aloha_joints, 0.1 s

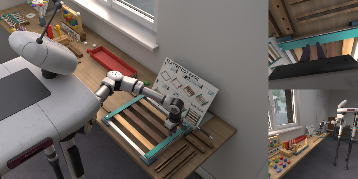R joints -32 82 100 100 100 81 21, 720 -157 77, 0 0 -100, -100 -1 0, 22. Torso joints 659. Base. Camera -87 -725 1310, 49 55 -68, 75 -66 0
[-0.566, 1.429, 1.753, 1.737, 1.739, 1.416, 0.366, 0.20, 0.659, 0.000, 0.000, 0.000]

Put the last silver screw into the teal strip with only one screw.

[-0.401, 1.411, 1.720, 1.556, 1.732, 1.414, 0.387, 0.20, 0.660, 0.000, 0.000, 0.000]
